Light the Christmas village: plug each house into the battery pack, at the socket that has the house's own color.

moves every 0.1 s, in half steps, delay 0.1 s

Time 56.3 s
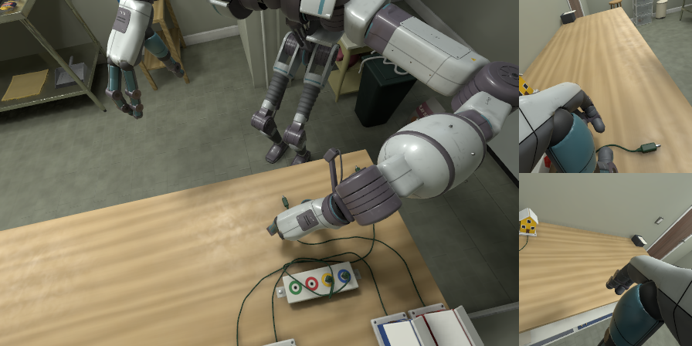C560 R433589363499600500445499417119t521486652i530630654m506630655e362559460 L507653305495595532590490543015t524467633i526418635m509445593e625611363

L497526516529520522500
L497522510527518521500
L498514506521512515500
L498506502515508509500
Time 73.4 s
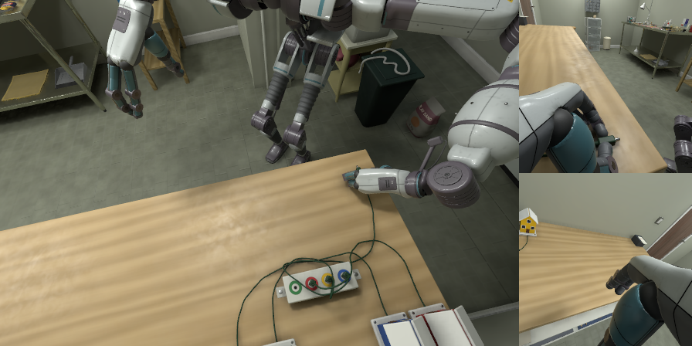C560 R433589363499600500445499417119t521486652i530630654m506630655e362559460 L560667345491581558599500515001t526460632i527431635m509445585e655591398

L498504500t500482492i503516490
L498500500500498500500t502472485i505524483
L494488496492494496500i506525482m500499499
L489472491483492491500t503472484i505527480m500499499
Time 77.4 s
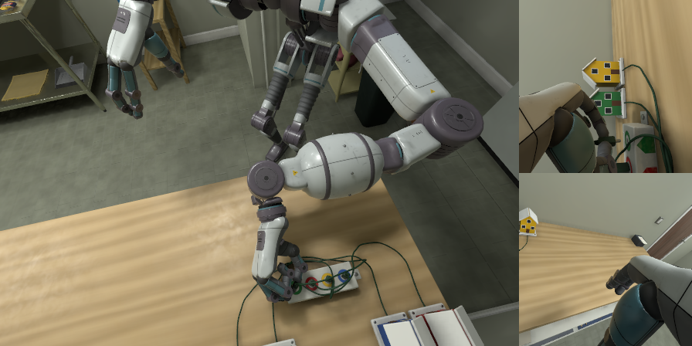C560 R432589363499600500445499417119t521486652i530630654m506630655e362559460 L507648264563557447555516582000t525459633i529431636m509444577e597620348

L502510498
L500512498502500498500
L500512498
L500510500
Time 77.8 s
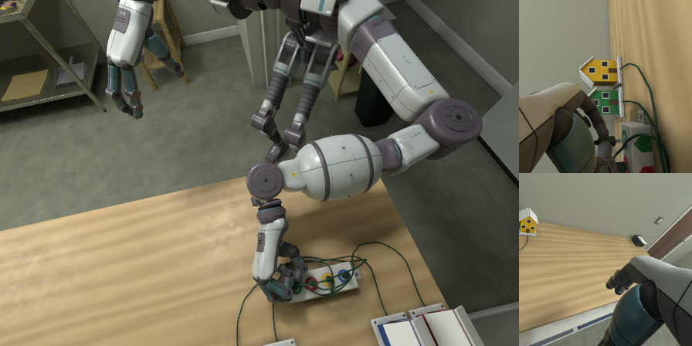C560 R432589363499600500445499417119t521486652i530630654m506630655e362559460 L508650264564557448554514583000t525459633i529431636m509444577e597621347

L500508500
L500508500
L500510500
L500514500
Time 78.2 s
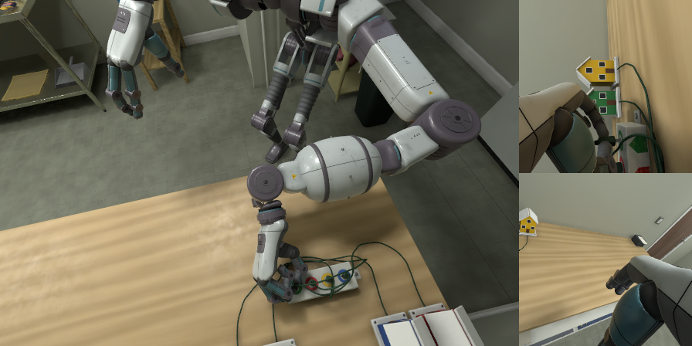C560 R432589363499600500445499417119t521486652i530630654m506630655e362559460 L508651263564557448555514583000t525459633i529431636m509444577e597621348

L500518500t504484493i502517489m500500501
L502524500498500500500t505481491i503520486
L504528500t505478489i504522484
L504526498500500500500t505475487i505524482
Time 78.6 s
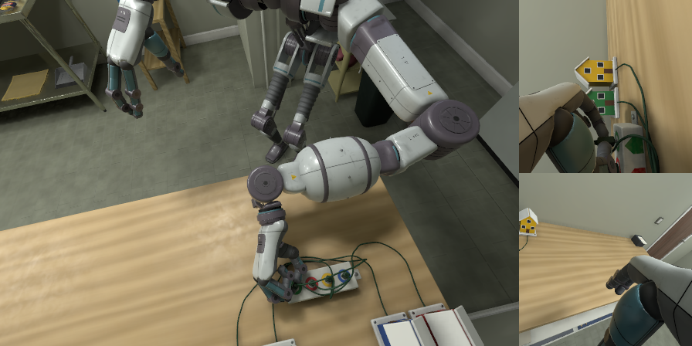C560 R432589363499600500445499417119t521486652i530630654m506630655e362559460 L507653264564557448555515582001t525459633i528431636m509444578e597622348

L502522498t503472484i506527481
L500518498t503471483i506528480
hold
Lt505471483i507529478
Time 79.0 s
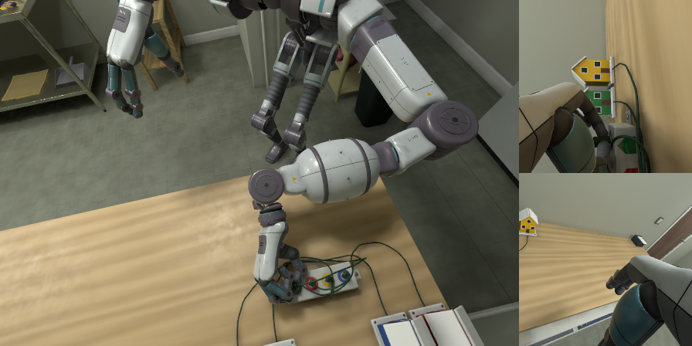C560 R433589363499600500445499417119t521486652i530630654m506630655e362559460 L508655264563557448554516583000t524458633i527431637m509444578e597623348

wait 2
L502508500
L502506500e502494500
L502502500e500492498
L502498500
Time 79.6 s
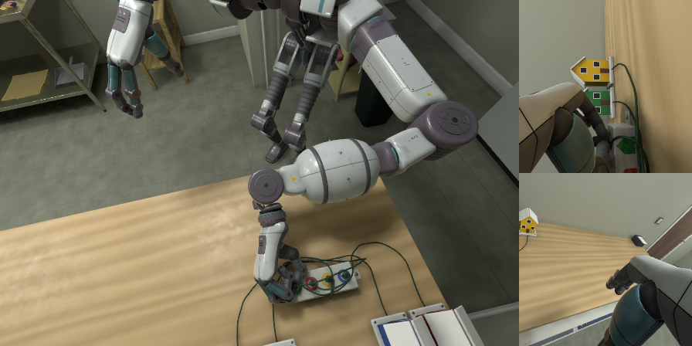C560 R432589363499600500445499417119t521486652i530630654m506630655e362559460 L508656264563557448554515583000t523457633i527430637m509444578e597623348

Lt504479489i505521485m500501504
Lt502496498i501502494m500502509
L502500500t501508502i499489498m499499510
L500500500t500510503i498486499m500501509
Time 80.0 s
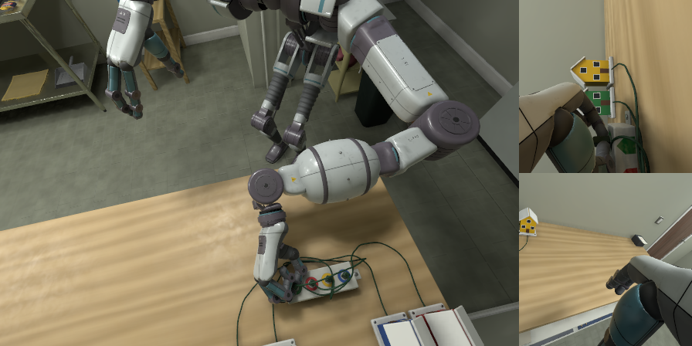C560 R432589363499600500445499417119t521486652i530630654m506630655e362559460 L508655264564557448554515583000t524457633i527430636m509446583e597622348

Lt500512502i498487500m500500506
Lt500509500i499495500
Lt501506499i500501500
Lm500500501
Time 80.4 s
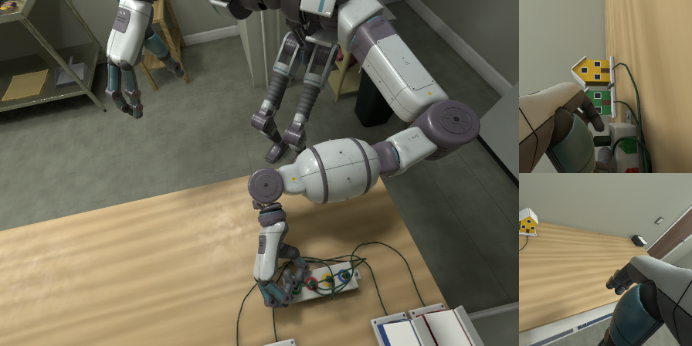C560 R432589363499600500445499417119t521486652i530630654m506630655e362559460 L508655264564557448554515583016t523467634i525415635m509446592e597622348

Li500501500
Li500501500
L502498500502500498500t501497500i500503500
L504494498506500494500
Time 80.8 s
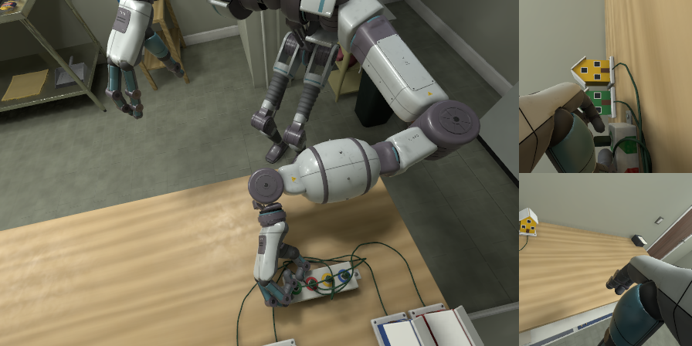C560 R433589363499600500445499417119t521486652i530630654m506630655e362559460 L508655264564557448554515583017t523469633i526418635m509446593e597622348

L506490498506500494500t500497500
L504488498506500494500t500500501
L502490498504498496500t501497500i501504499m500500499
Lt500500501i500500501m499500500
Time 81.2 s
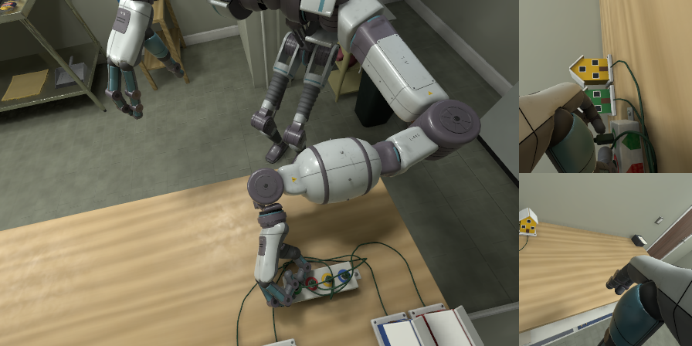C560 R432589363499600500445499417119t521486652i530630654m506630655e362559460 L509654263566556450555510583013t524466633i526420635m509446593e596621347

Lt500499500i500501500
Lt500499500i500501500m500500501
Lt500495500i501505500
hold
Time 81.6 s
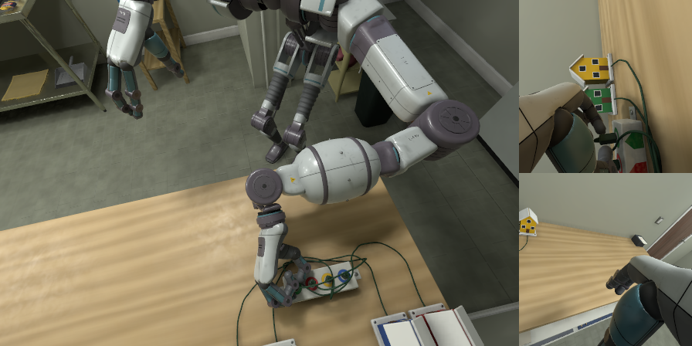C560 R433589363499600500445499417119t521486652i530630654m506630655e362559460 L509653263567556451554509584010t524464633i526423635m508446593e595621347

Lt499496500i500505500
Lt500497500i500505500
Lt500497500i500502500
Lt500496500i500499500
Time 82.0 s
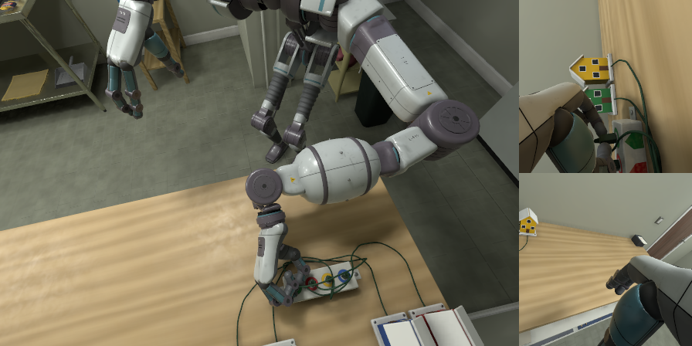C560 R432589363499600500445499417119t521486652i530630654m506630655e362559460 L509653263567556451554509583002t524459634i527428636m509446593e595621347

Lt501495497i501506497m500500499
Lt502485492i503517491m500500496
Lt504475485i506525484
Lt504473484i506527482m500500496
